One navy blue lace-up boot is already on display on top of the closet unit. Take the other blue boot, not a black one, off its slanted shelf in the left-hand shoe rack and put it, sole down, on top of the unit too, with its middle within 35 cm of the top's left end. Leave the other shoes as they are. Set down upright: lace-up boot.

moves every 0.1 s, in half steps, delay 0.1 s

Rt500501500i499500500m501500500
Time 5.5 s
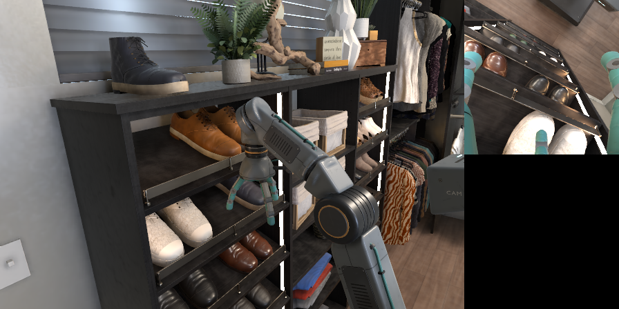C517 R511598441500600500433500426142t500418647i571541647m429541647e553580392

R506498500498502502500t500505500i496498500m504498500
R514498500498504504500
R528500498494510508500t500504500i496498500m504498500
R542500498492516514500t500503500i497498500m503498500
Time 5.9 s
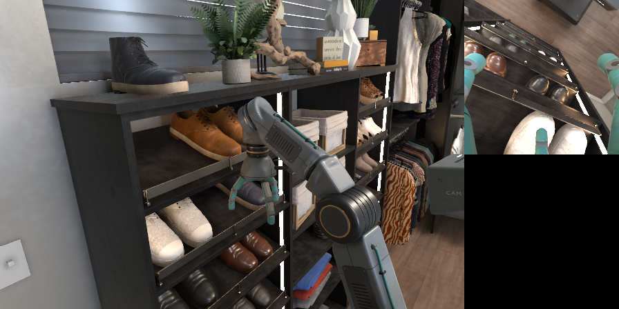C517 R513598441498600499432498427137t500423647i566539647m434539647e555580391

R550502498490524522500t500503500i497498500m503498500
R552504500488530526500t500500501i500499500m500499500
R550508504486534528500t500507502i489494503m511494503
R544508506484534530500t500501500i500500499m500500499
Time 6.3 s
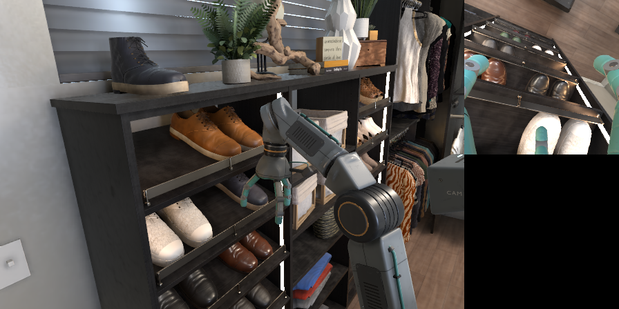C517 R521599441484598493422483439130t500426648i563536648m437536648e564577386

R538510510484534530500t500508501i489494502m511494502
R534510512484534530500t500498499i503502499m497502499
R528510514484534530500t500498499i504502499m496502499
R524508518482534530500
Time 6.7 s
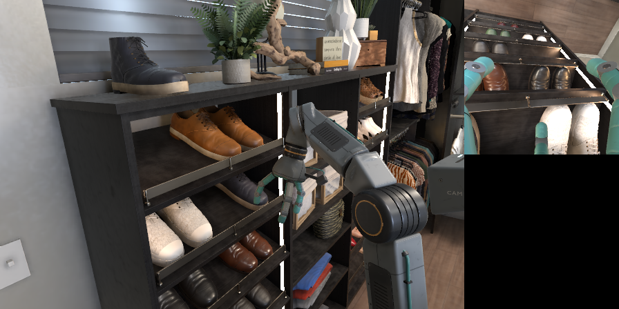C517 R526601442465593489417464458124t500429648i560535648m440535648e570575381

R520508520482534530500
R518508524482534530500
R516510526482534530500
R514510528482534530500
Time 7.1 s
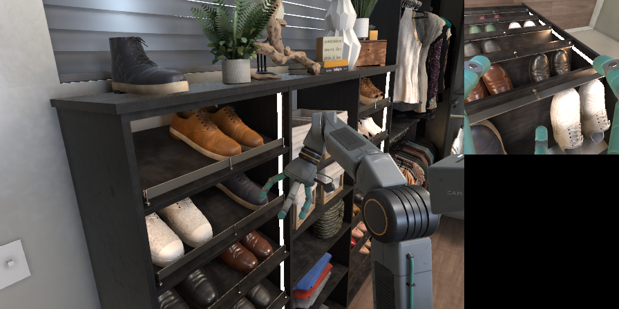C517 R529602446447584489419445479129t500427647i563536647m437536647e573575379

R514508530482534530500
R512508532482534530500
R512508534482534530500
R512508534482534530500
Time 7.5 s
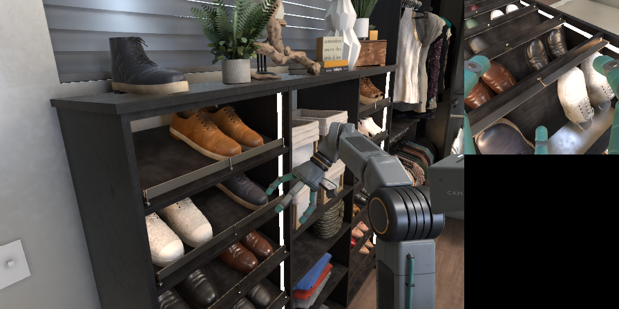C517 R531604451431572493428431501130t500427647i563536647m437536647e575575379

R512506534482534530500
R512506534480534530500
R512506534480532530500
R514506536480532530500
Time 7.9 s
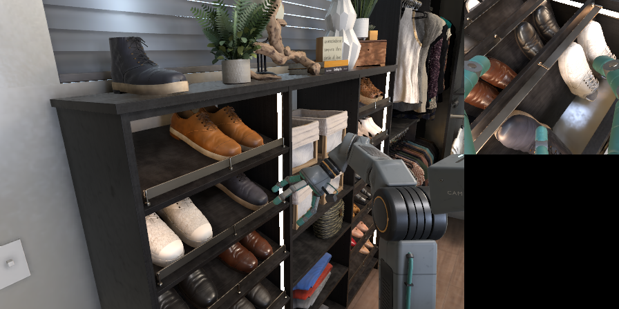C517 R533604457418558500444421523130t500427647i563536647m437536647e577575379

R514506534482532530500
R512506534480534530500
R512506534480534530500
R512506534480532530500
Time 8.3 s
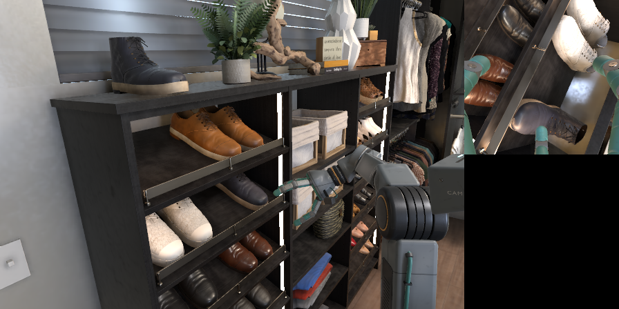C517 R535605463410543511465416541130t500427647i563536647m437536647e578575379

R512504536480532530500
R510504536480532530500
R510504538480532530500
R508506538480532532500
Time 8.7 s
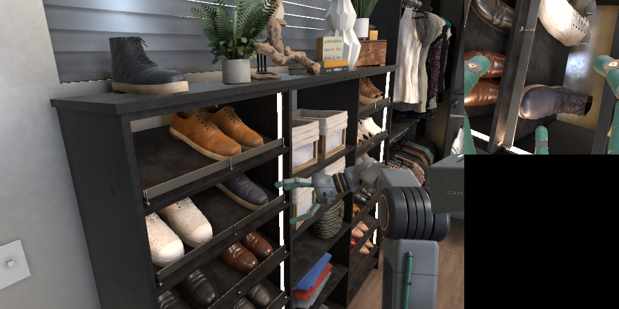C517 R536605470407529524488417555130t500427647i563536647m437536647e578575379

R506506540480532532500
R506506542480532532500
R506504542480530532500
R504504544480530532500
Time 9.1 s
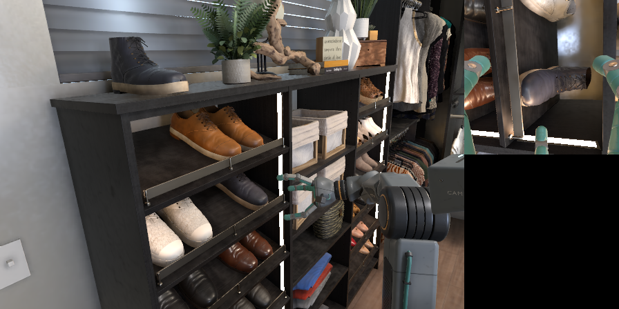C517 R538606477409515538514425564130t500427647i563536647m437536647e579575379

R504504544480530532500
R502504546478530532500
R502506544480528530500
R502504540482526528500
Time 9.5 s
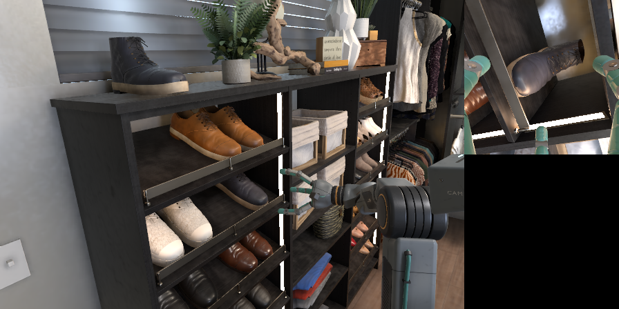C517 R538607485415504552539438568130t500427647i563536647m437536647e578575381

R502504532486520522500
R500502522490516516500
R500500514494510510500
R500500506
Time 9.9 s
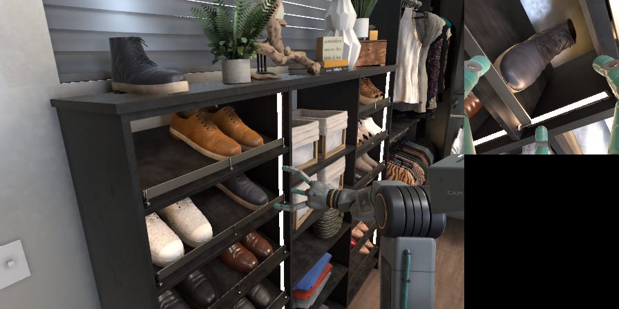C517 R539607490420498560552447567130t500427647i563536647m437536647e578575381

hold
hold
R498498500
R492498506
R480498512
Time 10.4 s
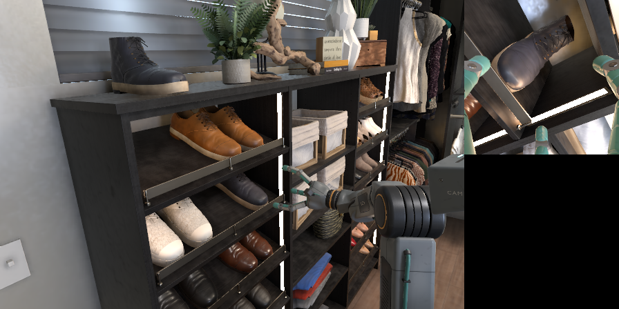C517 R539607490421498561553448567130t500427647i563536647m437536647e578575381

R462500524
R444502536500498500500
R432502546
R426502552500496500500
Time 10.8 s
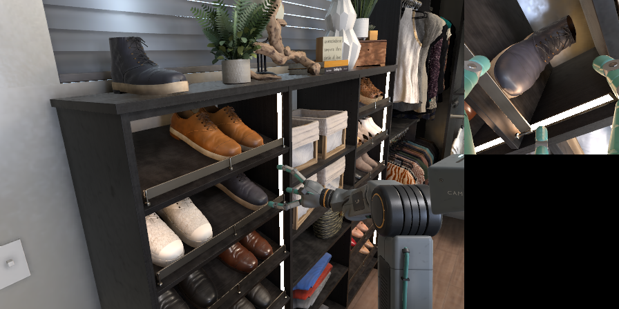C517 R532607495421498561553448567130t500427647i563536647m437536647e577576386

R426502552
R428502550
R430502548500498500500
R434502546
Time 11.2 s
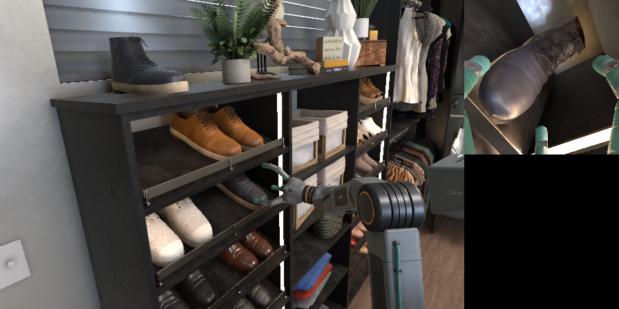C517 R520608503419498559551448568130t500427647i563536647m437536647e574579395

R440506542
R446506536
R456508530
R464508524
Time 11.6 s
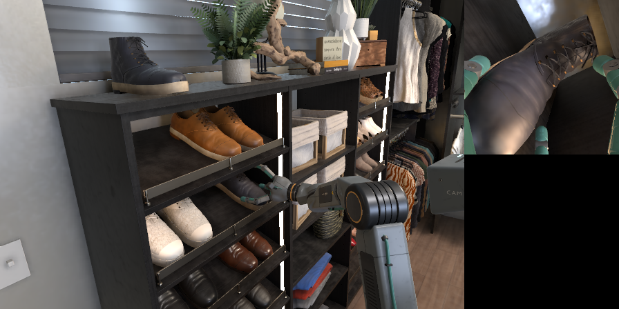C517 R510609511419498559551448569130t500427647i563536647m437536647e570581402

R474510518
R480510514
R488506508
hold
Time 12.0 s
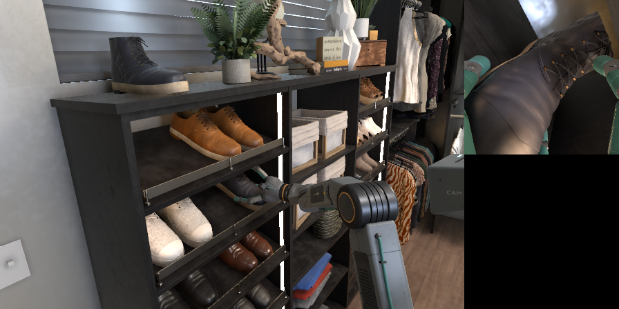C517 R505611514419498559551448569130t500427647i563536647m437536647e569583405

hold
hold
Rt500507500i496498500m504498500
Rt500513500i491495500m509495500
Ri491495500m509495500
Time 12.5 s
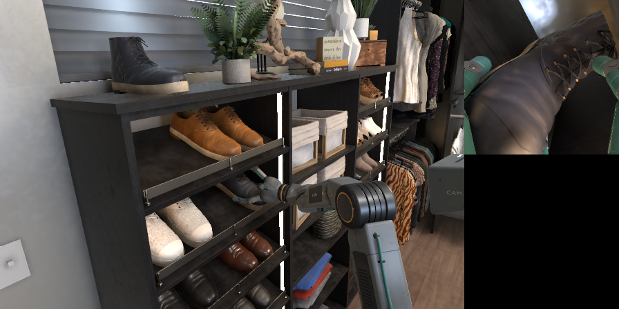C517 R505611514419498559551448568120t500433647i560534647m440534647e568583405

Rt500504500i491495500m509495500
Rt500493500i491495500m498501500
Ri491495500
Ri491495500
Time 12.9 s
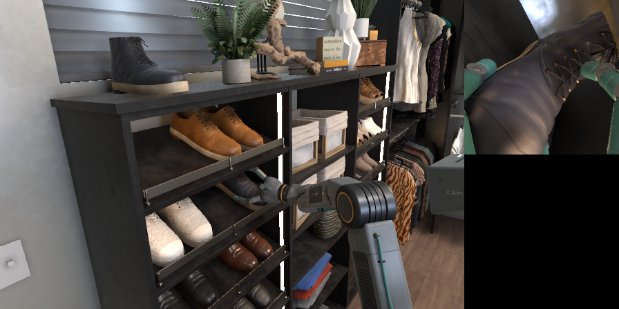C517 R505611514419498559551448568112t500431647i549528647m442534647e568583405

Ri490495500
Rt500511500i494497499m509495501
Rt500525500i480489496m526485500
Rt500513500i497498500m507495500
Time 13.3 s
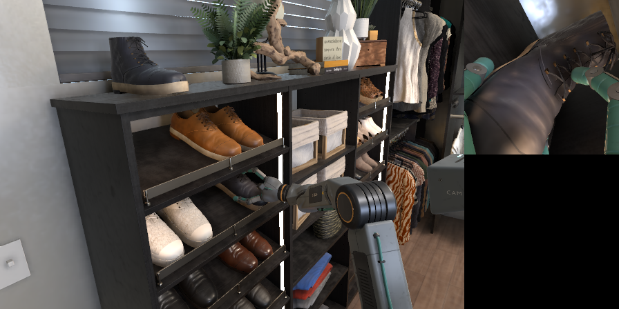C517 R505611514419498559551448568098t500437647i538522646m445533647e568583405

Ri492495499m508493501
Rt500519500i484491495m524482499
Rt500531497i470482486m540474493
Rt500531497i473484487m540474493
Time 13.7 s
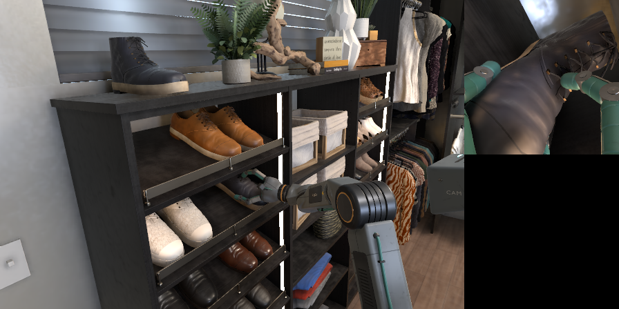C517 R505611514419498559551448568082t500440647i525515643m450532648e568583405

Rt500538493i473484486m541471487
Ri475485488
hold
Rt500533494m540473487
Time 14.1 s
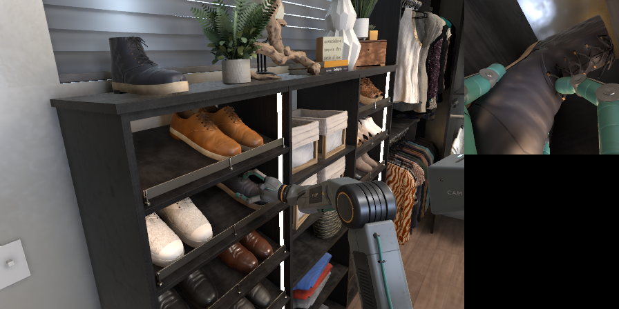C517 R505611514419497559552448568075t500446646i522514642m452529647e568583405

hold
hold
Rt500531494i510506500
Ri513507502
Ri514508502m538473487
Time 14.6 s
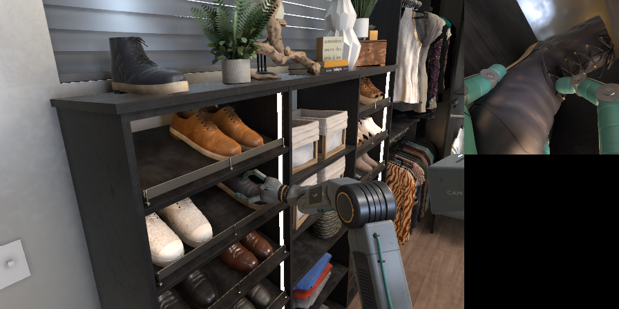C517 R505611514419497559552448568075t500447647i525515642m455531647e568583405

Ri515509502m532468489
Ri512507499m527467490
Ri511507498
Rt500531494i507504498m525466491
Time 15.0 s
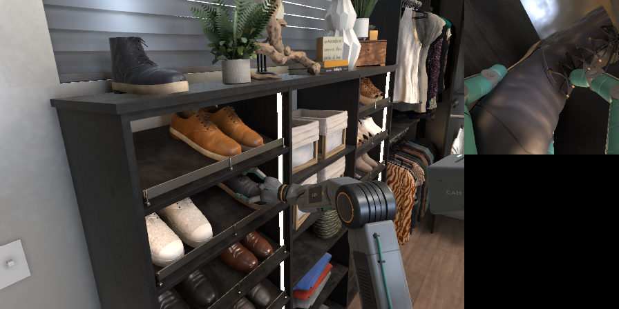C517 R505611514419499559551448569087t500447646i542525644m459534646e568583405

hold
hold
hold
hold
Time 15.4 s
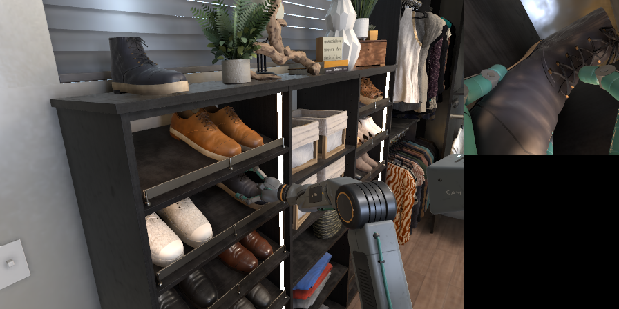C517 R505611514419499559551448569091t500447646i547528642m458533646e568583405

R502494498
R502492498
hold
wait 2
R500488500
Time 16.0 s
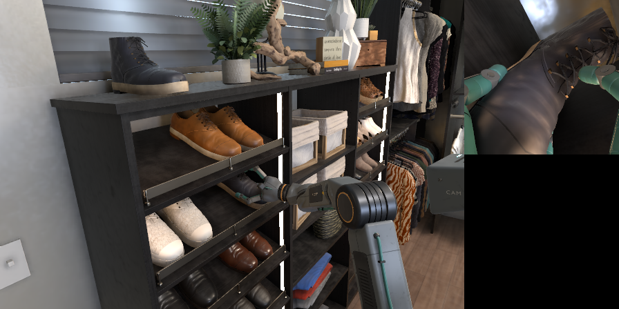C517 R505611514419499559551448569091t500447646i547528642m458533647e569583405

R500478500500500502500
R500468500498498502500
R500460500
R502460502498498502500
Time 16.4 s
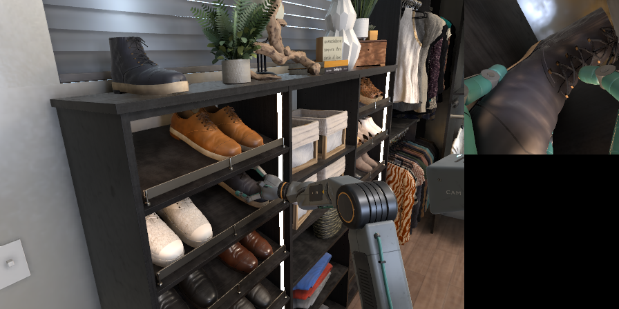C517 R505608514419500558550449569091t500447646i547528642m458533647e569582404

R502466500498500502500
R502476500
hold
hold
